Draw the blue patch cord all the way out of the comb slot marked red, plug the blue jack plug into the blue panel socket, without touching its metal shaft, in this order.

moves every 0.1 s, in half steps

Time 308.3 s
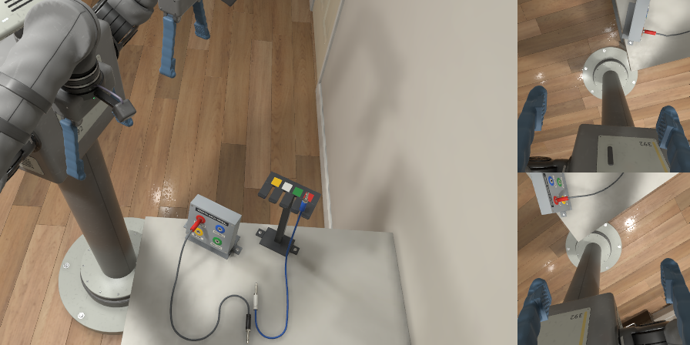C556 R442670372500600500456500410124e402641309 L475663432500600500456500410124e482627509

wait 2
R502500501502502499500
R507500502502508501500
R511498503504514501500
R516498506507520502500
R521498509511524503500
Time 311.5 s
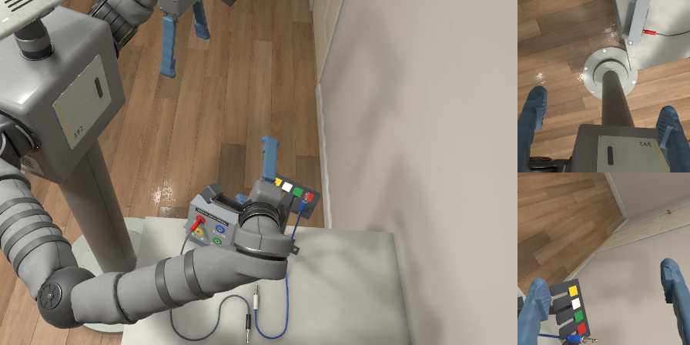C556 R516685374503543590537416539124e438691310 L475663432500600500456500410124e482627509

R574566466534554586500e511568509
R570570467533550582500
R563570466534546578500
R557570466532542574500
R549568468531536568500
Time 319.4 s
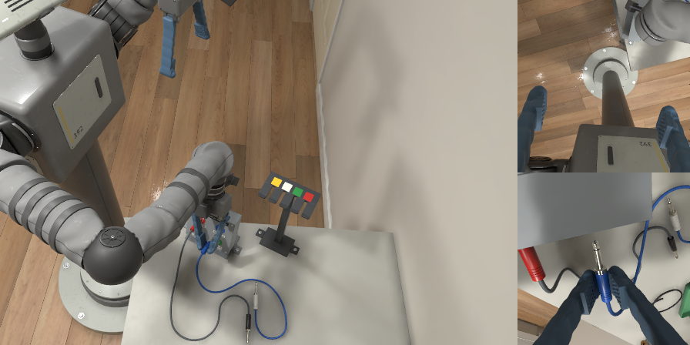C556 R490767369498590457590483460011e453685327 L475663431500600500456500410124e482627509

hold
hold
R502502506
R503504512
R507506517
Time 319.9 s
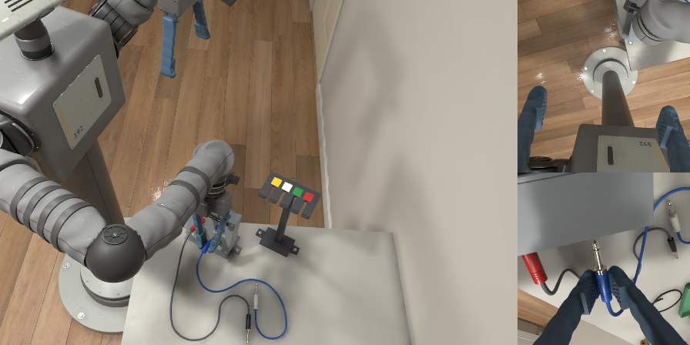C556 R490768370498590457590483460011e454685328 L475663432500600500456500410124e482627509

R509506518
R509506518
R509506516
R509504516
R509504516
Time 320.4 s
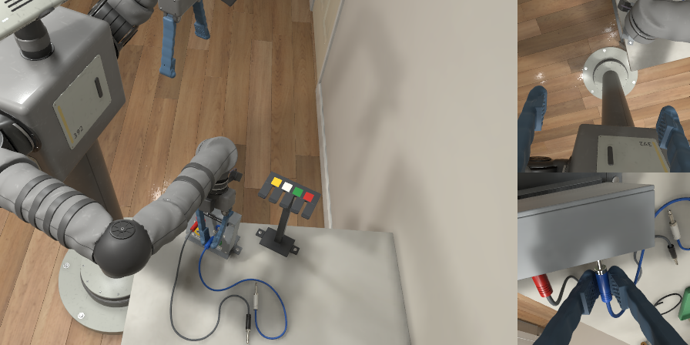C556 R492769374498590457590483460011e456686331 L475663432500600500456500410124e482627509

R509504518
R510506520
R510506522
R511506524
R513508525
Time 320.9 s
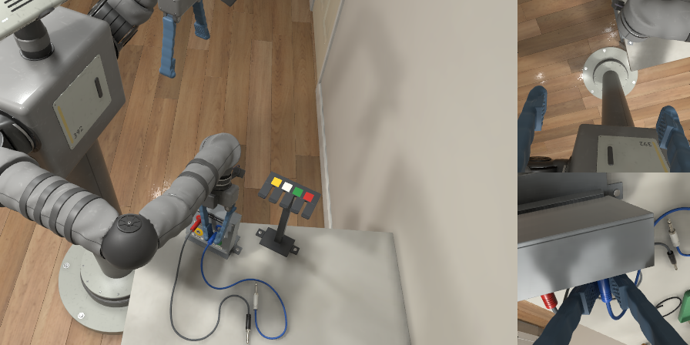C556 R494770377497590456590483460011e458687335 L475663431500600500456500410124e482627509

R513508525
R513508525
R513506525
R509504518
hold
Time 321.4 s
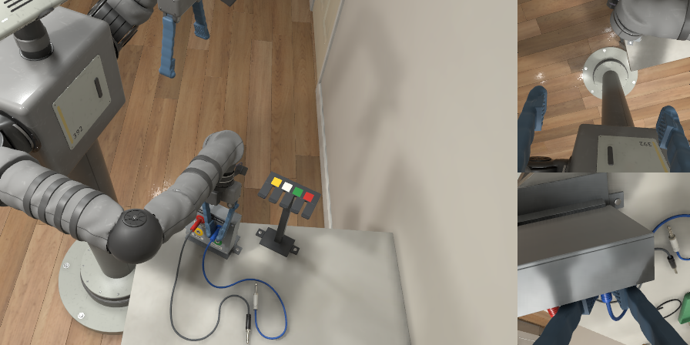C556 R495771380497590456590483460011e460688338 L475663431500600500456500410124e482627509

hold
hold
R502500506
R498498501
R498498499
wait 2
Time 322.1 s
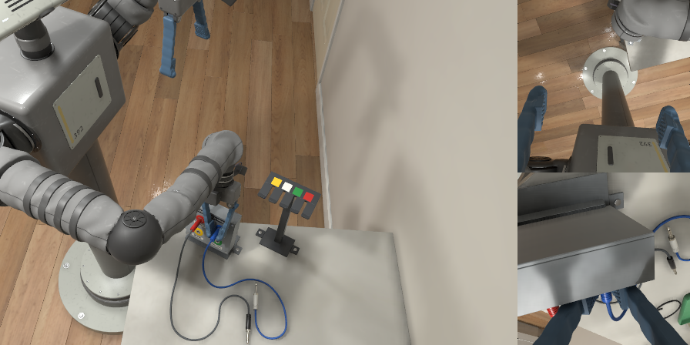C556 R495771380498590456590483460011e460688337 L475663432500600500456500410124e482627510

hold
R498498499500500500519
hold
hold
hold
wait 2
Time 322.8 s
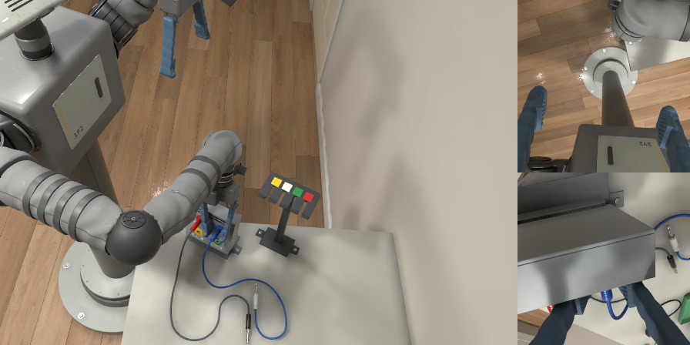C556 R495771380498590456590483460030e459688337 L475663431500600500456500410124e482627509

R501488502
R498466507
R492438510500500500508
R488414508
R481396499500500500523
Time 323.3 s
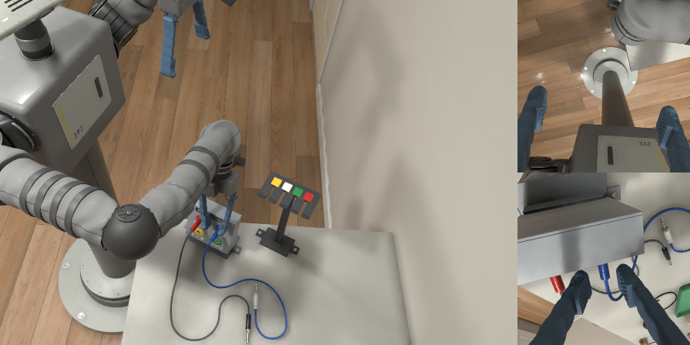C556 R494761381498590456590483460034e459682337 L475663432500600500456500410124e482627509

R475386490
R473392485501500502516
R475412486
R483440490
R490466494
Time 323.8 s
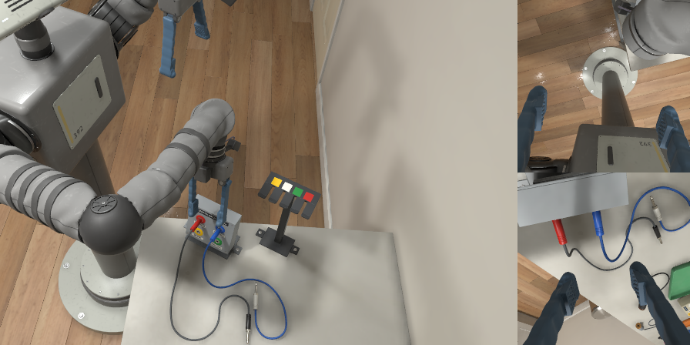C556 R489743379498590457590483460060e454669333 L475663432500600500456500410124e482627510

hold
hold
hold
hold
hold
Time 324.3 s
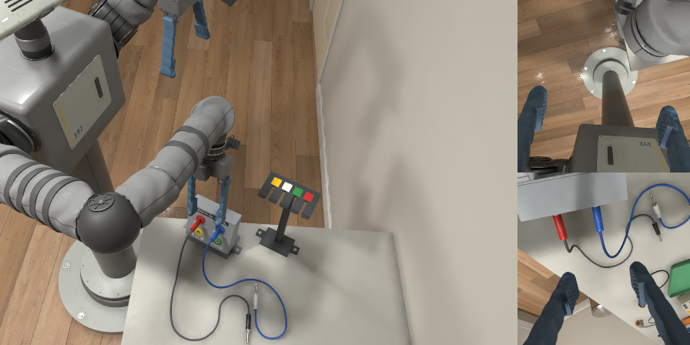C556 R489741378497590457590483460060e453667333 L475663432500600500456500410124e482627509

hold
hold
hold
hold
hold
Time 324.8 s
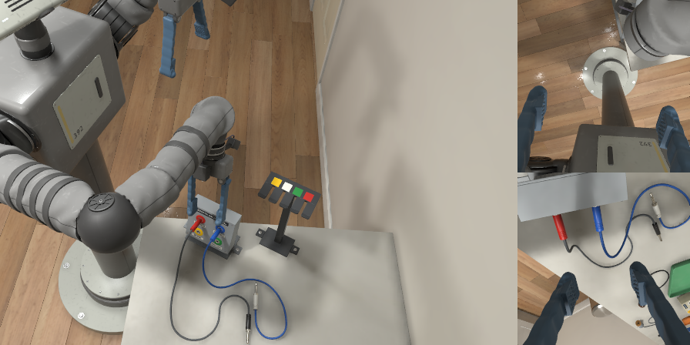C556 R489741378497590457590483460060e453667333 L475663432500600500456500410124e482627509

done
